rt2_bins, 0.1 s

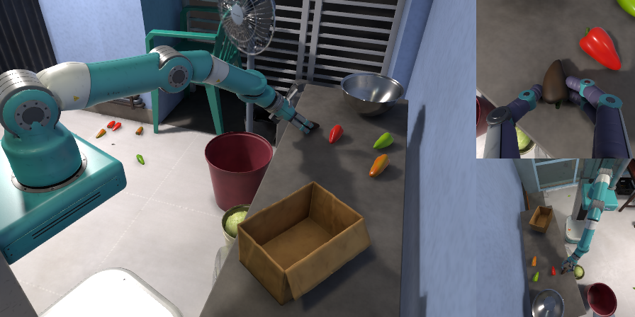R 710 -240 19, 60 -45 -66, -51 -85 12, 26, tips 0 -21 122, 10 18 123, -10 20 123. Camera -201 -708 687, 61 49 -62, 62 -78 0

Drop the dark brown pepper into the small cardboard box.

0 128 128 128 128 128 128 230 128 131 127 128 127 127 128 125 127
